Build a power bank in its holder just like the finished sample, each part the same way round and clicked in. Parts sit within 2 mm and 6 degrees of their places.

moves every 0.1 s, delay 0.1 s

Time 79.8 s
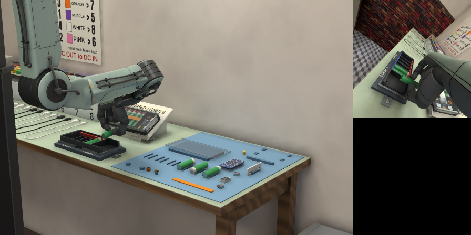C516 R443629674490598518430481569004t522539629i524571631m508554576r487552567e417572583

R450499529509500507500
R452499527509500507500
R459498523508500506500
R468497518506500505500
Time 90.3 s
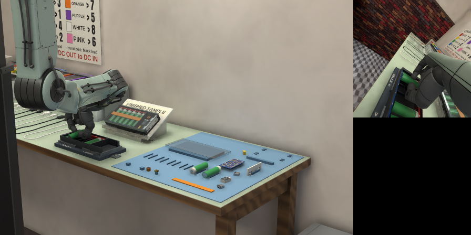C516 R417636688485597520432475569004t523540629i524571631m508554576r487552568e415572581

R501506501
R500502500499500501500
hold
hold
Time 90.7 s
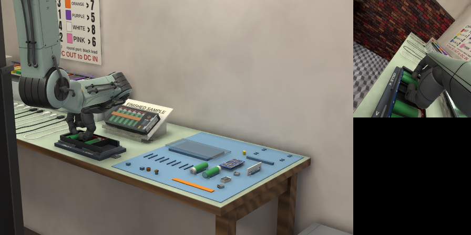C516 R417638688481597516433476570004t523540629i524571631m508554576r487552568e417572584

R500500500
Rt500507497i501493496
Rt500502499i500498499
Rt500499500i500501500
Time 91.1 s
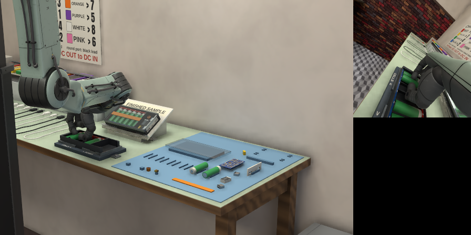C516 R417638688481597516433476570004t523539629i524571631m508554576r487552568e417572584

hold
Rt500499500i500501500
Rt500498500i500502500m500500501r500500501
R500499500t500499500
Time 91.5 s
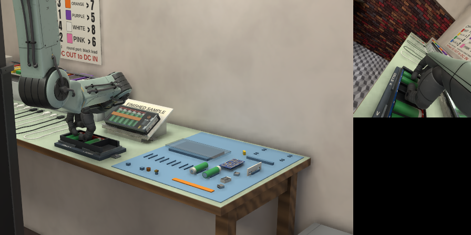C516 R417638688481597516433476570005t523539629i524572631m508554576r487552568e417572584

R500492500
R502484498500502500500i500501500m500499505r500498504
R513483491499512500500t500501500m500498509r500499506
R525486482498525500500m500498509r500499506
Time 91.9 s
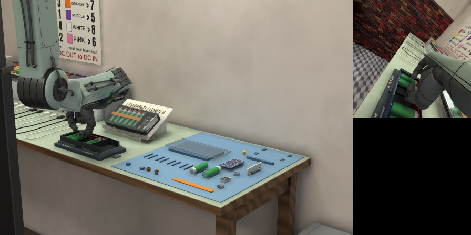C516 R418633687482597516435476572006t522538629i524574631m508553580r487550571e416572583

R536491472498537500500m500500507r500499506
R542495468498544500500r500498505
R540498470499541500500m500501502
R535499476499535500500m500500501
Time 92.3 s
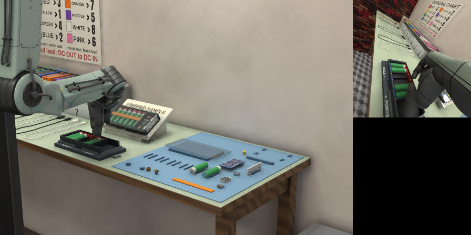C516 R434629675491597521484478596005t523539629i524574631m508552588r487548579e406570565

R531500479498532500500m500500501r500500501
R528500480498529499500
R525500482499526499500
R524500483499524499500
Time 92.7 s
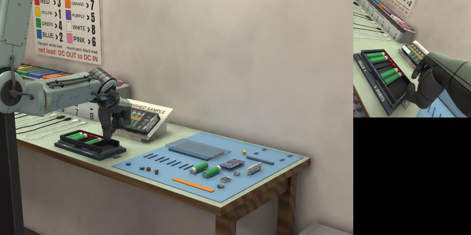C516 R448629666499598521529481594005t523539629i524574631m508552589r487548580e397567555

R523500484499523500500
R523501484499523500500
R524501485499523500500
R524500484499524500500
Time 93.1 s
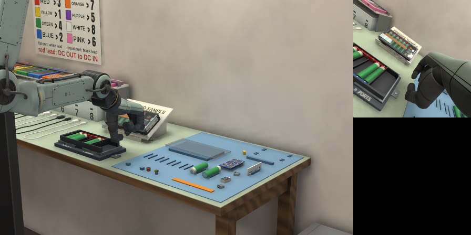C516 R458629659504598519560482578005t523539629i524574631m508553589r487548580e395565550

R523500484499524500500
R524500484499524500500
R527500482499527500500
R530501480499529500500
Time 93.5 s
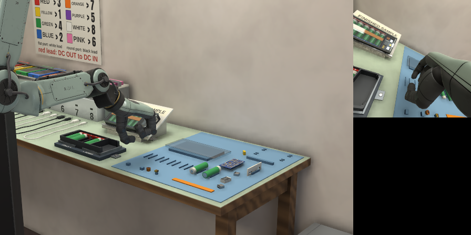C516 R469629652509598517584484551005t523539629i524574631m508553589r487548580e396565550

R531501480499531500500
R538501475499538501500
R546501470500545502500
R549501468500548501500
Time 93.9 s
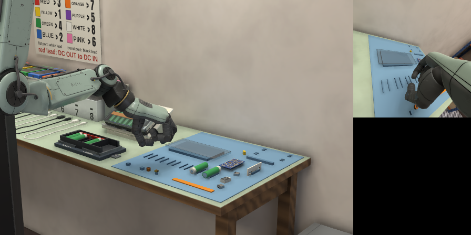C516 R484629641513598511599486502005t523539629i524574631m508553589r487548580e399568556

R549501468500548501500
R543502472500543501500
R534503478499535500500
R523506485499523500500
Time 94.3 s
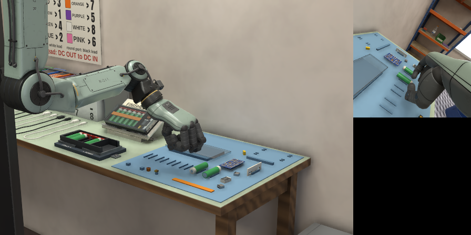C516 R504630628516599504579490440005t523539629i524574631m508553589r487548580e409572574

R512509492499512500500
R504507496
hold
R500501500
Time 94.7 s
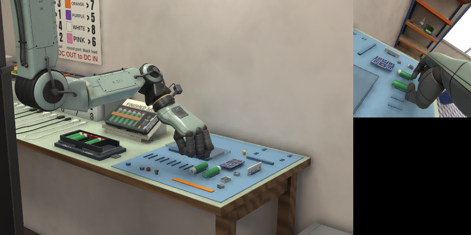C516 R509633624516599501568489428005t523539629i524574631m508553589r487548580e416572582

hold
hold
hold
R503508504t499498500i499502500
R506516508
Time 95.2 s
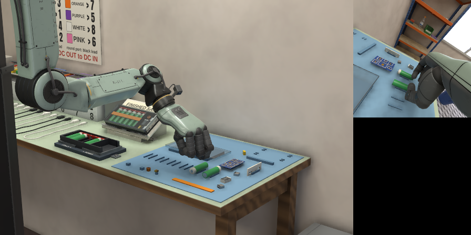C516 R509633624516599500568489428005t523539629i524574631m508553589r487548580e416572582

R505517507t500498500
R503513504500501500500
R501510501
R500507500
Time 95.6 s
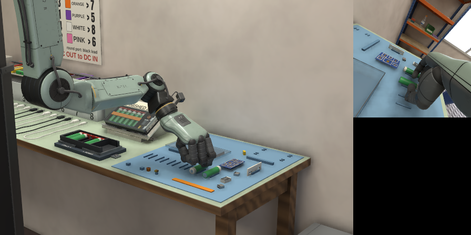C516 R511640627516599500568489428008t522537629i523576631m508553589r487548580e419572585

R500503500
hold
hold
Rt500502500i500498500
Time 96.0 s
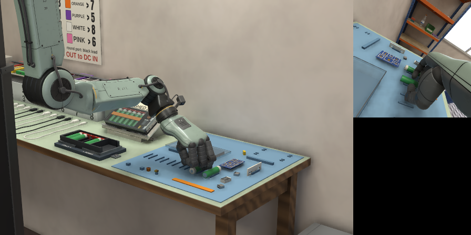C516 R511642627516599500568489427008t522537629i523576631m508553589r487548580e419572586

Rt500505500i501495500
Ri501495500
Ri501495500
Rt500497500i500495500
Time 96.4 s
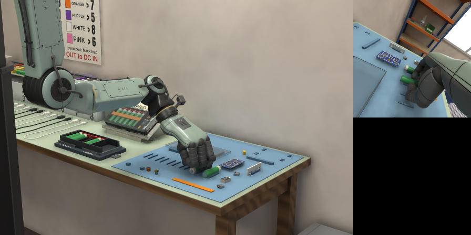C516 R511642627516599500568489427003t522540629i524572631m508553589r487548580e419572586

Rt500500499i500498499
Rt501504497i501495496m500500497r500500497
R500501500t501509496i502493495m500500496r500500496
R500499500
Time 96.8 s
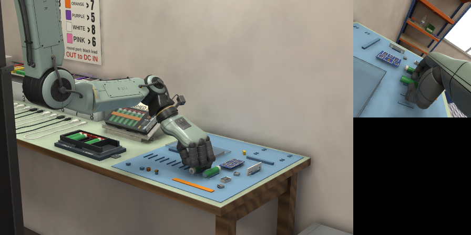C516 R511642627516599500568489427004t522539628i524570631m508553589r487548579e419572585

R500491500500499500500t500509497i501491496m500500496r500500496
R498483501500497500500t500509496m500500496
R488478507500488501500m500500496r500500497
R477477514500476502500m500500496r500501497
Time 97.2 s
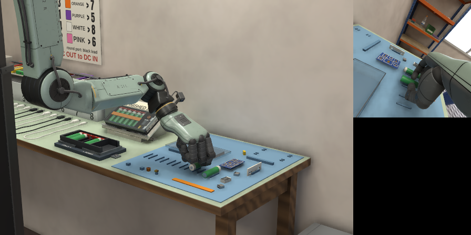C516 R510638627516599501569489429003t522539629i524571631m508553583r487548574e418572584

R466482520499464502500
R460488524499457502500m500500497r500501497
R460494525500457503500m500501497r500501497
R463497524500459503500
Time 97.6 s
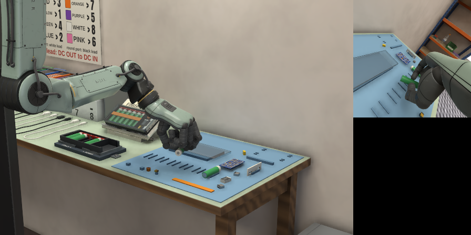C516 R497630636511599505595491471003t522539629i524571631m508553579r487549570e407571570

R466498522499462502500
R468499521499465501500i502491495m500501499r500502499
R469500520500467501500
R470500519500468502500
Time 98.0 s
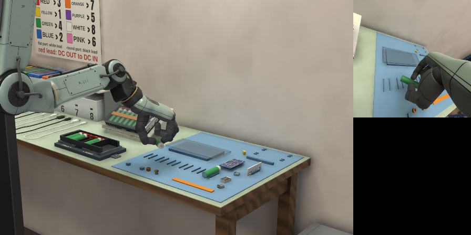C516 R481629646505600507596494528004t522539629i524571631m508554576r487551568e400569560

R471500519499468502500
R472500519499468501500
R471500520499468501500
R469500520499467501500
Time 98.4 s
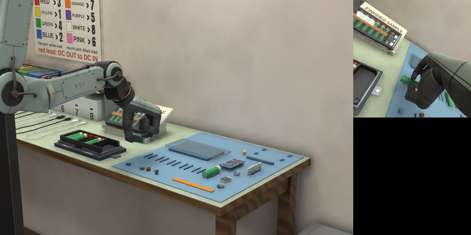C516 R468629654501600505572496569004t522539629i524571631m508555576r487552567e398568558

R468500521499466501500
R467501522499465501500
R464501524498461501500
R461500526498458500500
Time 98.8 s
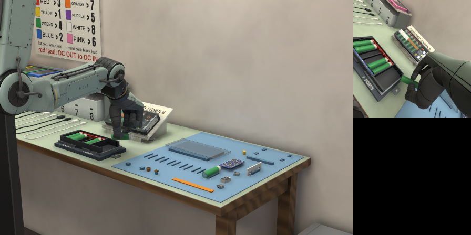C516 R454629663500600502529498596004t522539629i524571631m508555576r487552567e401569561

R458499528499455500500
R456499528499454500500
R461497525499459499500
R468496520499466499500
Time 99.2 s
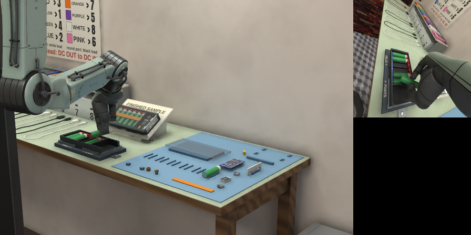C516 R436629674502600499464502593004t522539629i524571631m508555576r487552567e410572572

R478500514499477501500
R489505507500488502500
R496505502500495501500
hold
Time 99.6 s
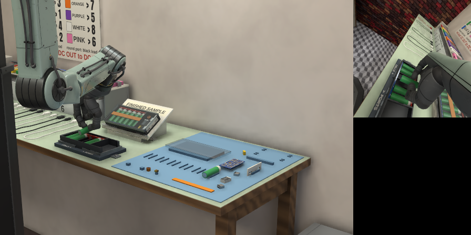C516 R426629680504600499433504574004t522539629i524571631m508555576r487552567e416572582

hold
R500500501
hold
R500505500
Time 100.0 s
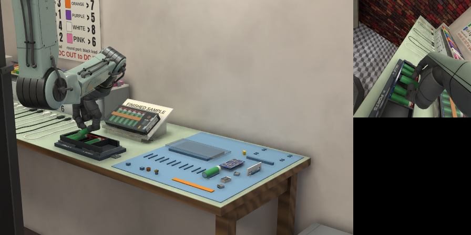C516 R426630680504600499432503573004t522539629i524571631m508555576r487552567e416572583

R500511500
R500511500
R499508500
R499505500498500502500
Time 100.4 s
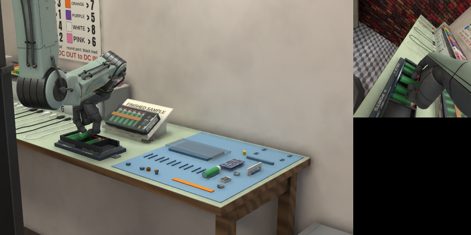C516 R426633680504600499432503573004t522539629i524571631m508555576r487552567e416572583

R499504499496499504500
R501505500495500505500
R501507501494500505500
R501504502496500504500
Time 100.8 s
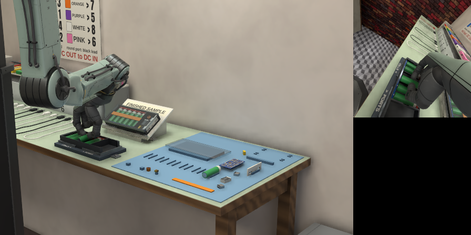C516 R425636680499600494431504573004t522539629i524571631m508555576r487552567e417572586

hold
R500500499499500500500
hold
Rt500507497i501492495
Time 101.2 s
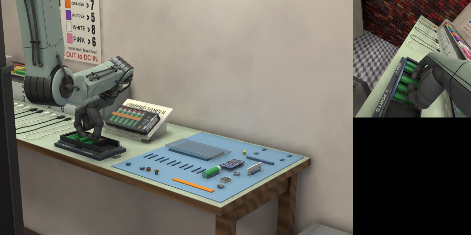C516 R426637680496599490431504572004t522539629i524571631m508555576r487552567e419572589

Rt500503499i500496498
Rt500499500i501500500
Ri500501500
R500500500t500499500i500502500
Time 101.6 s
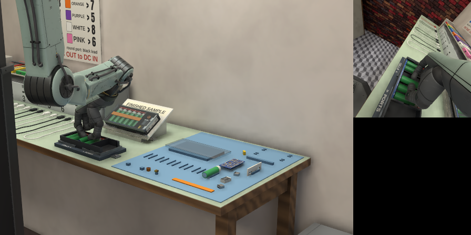C516 R426637680496599490431505572004t522539629i524570631m508555576r487552567e419572589

Rt500498500
Rt500498500i500502500
Rt500498500
R500499500
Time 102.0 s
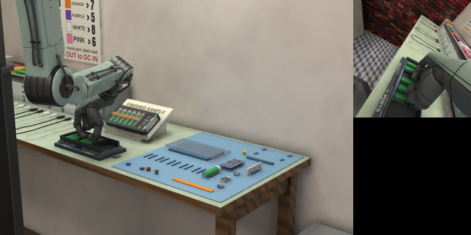C516 R426637680496599490431505572007t522537628i524573631m508555576r487552567e419572589

R500493500t500498500
R501486499t500500501i500501500m500499504r500498503
R511485494501500500500t500502501m500498508r500497507
R524487486t500502500m500498509r500497508
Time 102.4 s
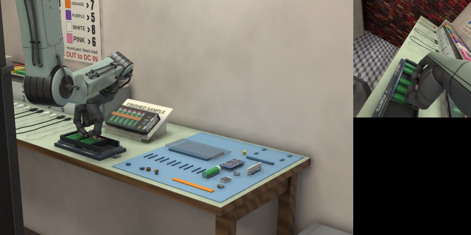C516 R426633680496599490431504572008t522536629i524574631m508554578r487551569e419572589

R537491478501500500500m500499508r500499507
R548495472501500499500m500500505r500500505
R553498469t500501500m500500503
R554499468500499499500r500500502
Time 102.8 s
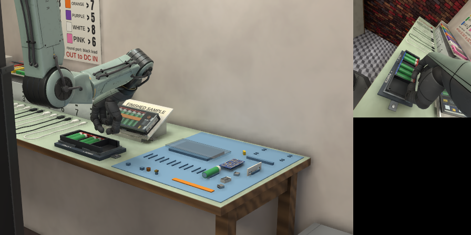C516 R444629670496600493431503573006t522538629i524574631m508552588r487549578e419572587

R554500469501499499500m500500501
R554500469
R554500468500500498500
R554500468
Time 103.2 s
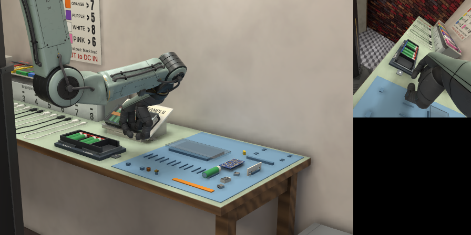C516 R468629656497600496431501572005t522539629i524574631m508552589r487549580e424572589

R554500468500499498500
R554500469
R555501469500500499500
R555501469501500499500
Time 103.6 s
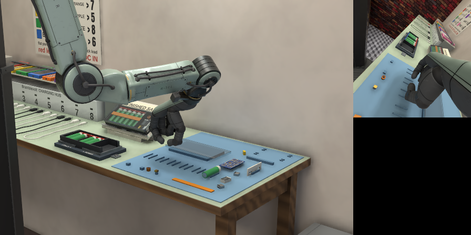C516 R491629643498600498431500572005t522539629i524574631m508552589r487549580e436570591

R554501469
R552501470500500498500
R545501475500500498500
R536503479
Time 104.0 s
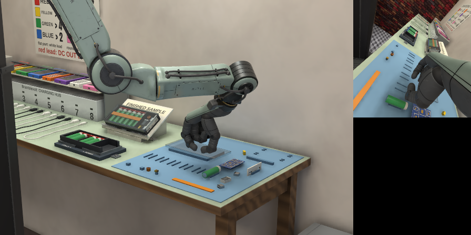C516 R514630629499600500431499572005t522539629i524574631m508552589r487549580e455564591

R523506486500499499500
R511509494
R504507498
hold
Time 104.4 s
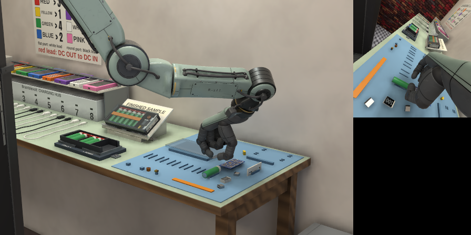C516 R523633624499600500430499572005t522539629i524574631m508552589r487549580e466559591

hold
hold
R495508496t500499500i499501500
R491516493t500498500i499502500
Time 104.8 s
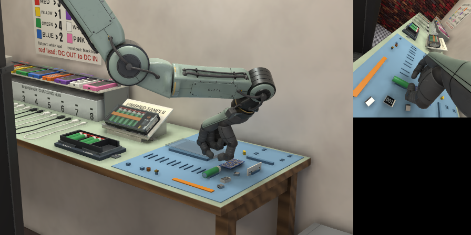C516 R523633624500600500430500572005t522539629i524574631m508552589r487549580e466558591

R492517494
R496514497
R498511498
R500507500
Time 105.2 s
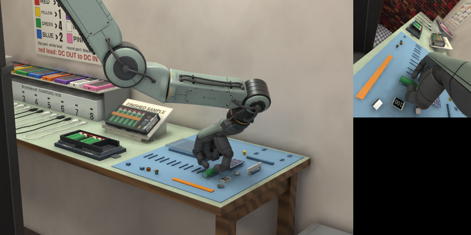C516 R520641622500600500430500572008t522537629i523576631m508552589r487549580e464560590

R500504500
hold
hold
Rt500503500i500497500
Rt500506500i501494500
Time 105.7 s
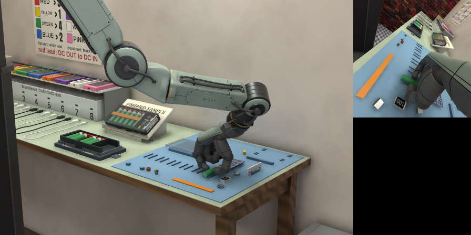C516 R520642622500600500430500572008t522537629i523576631m508552589r487549580e465559590

hold
Rt500498500i501494500
Rt500499498i500498498
Rt501503497i501495496m500500498r500500498
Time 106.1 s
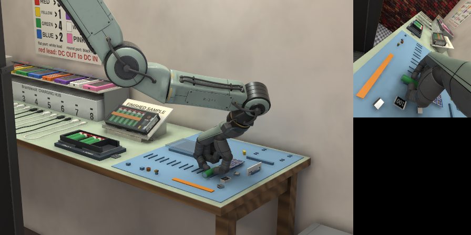C516 R520642622500600500430500572003t522540629i524571632m508552589r487549580e464559590

Rt501509496i501493495m500500496r500500496
hold
R500498500t501510496i502492496m500500496r500500497
R500491500m500500496r500500497
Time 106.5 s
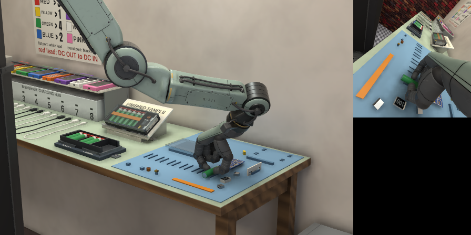C516 R520642622500600500430500572003t523539628i524571630m508552586r487549576e464559590

R498484502m500500496r500500497
R488479508m500500496r500500497
R475477515501500500500m500500496r500501497
R461482524501500499500
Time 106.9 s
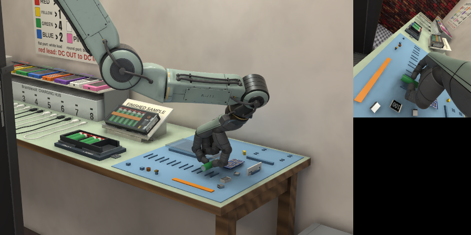C516 R518636623500600500430500572003t523539628i525571631m508552581r487549572e460561590

R450488531502500499500m500501497r500501497
R445493534
R444497535502500500500
R445499535503500500500m500501499r500502499
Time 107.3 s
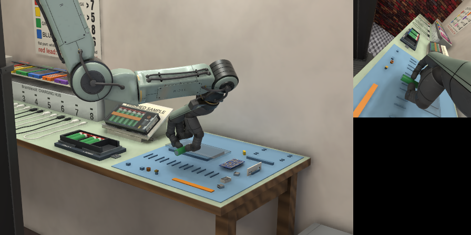C516 R498629636502600502430500572003t523539628i525571631m508553577r487550569e441569590

R445500534503500500500
R444500534503500500500
R444500535503500500500
R444500535503500500500
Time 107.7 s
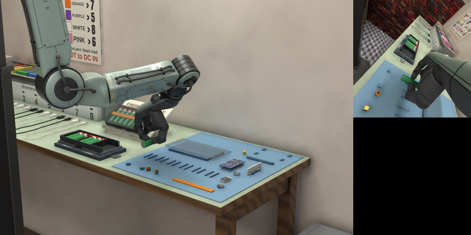C516 R474629651503600504430499572004t523539628i525571631m508554576r487552568e423572586

R445500534503500500500
R446501533504500500500
R447501533
R448500533503500501500
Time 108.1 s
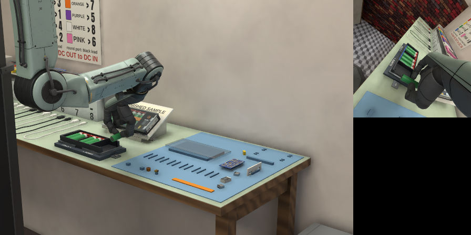C516 R450629666505600507430499572004t523539628i525571631m508554576r487552568e414572580

R450499532504500500500
R455498527
R462498522503500501500
R475501515
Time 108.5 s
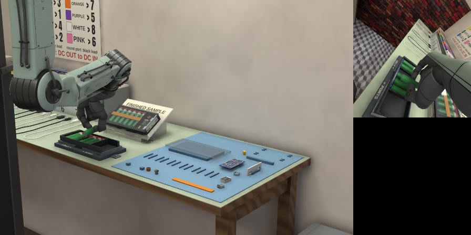C516 R429629680506599509430498572004t523539628i525571631m508554576r487552568e414572578

R488505508
R496505504
R499502501
R499500500501500500500
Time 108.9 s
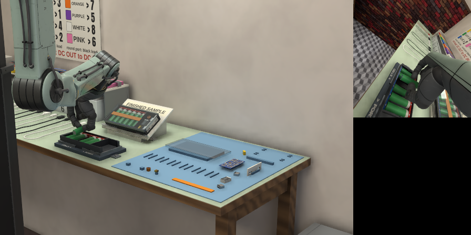C516 R422630684505599511430496572004t523539628i525571631m508554576r487552568e414572579

hold
R500501500
R501505500
R500511501
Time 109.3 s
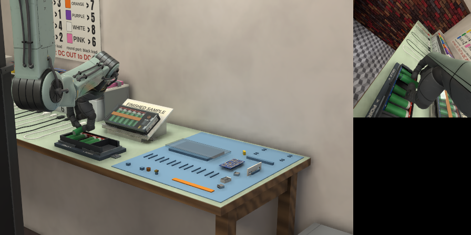C516 R421630684505599512430495572004t523539628i525571631m508554576r487552568e414572578

R500511501
R500508500
R500505499498500502500
R499503499495500504500
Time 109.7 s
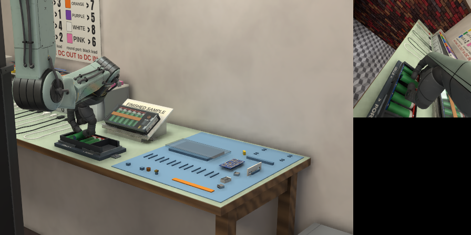C516 R422635684505599512430495572004t523539628i525571631m508554576r487552568e414572579

R500504500494500505500
R501506502494500505500
R501504501496500503500
hold
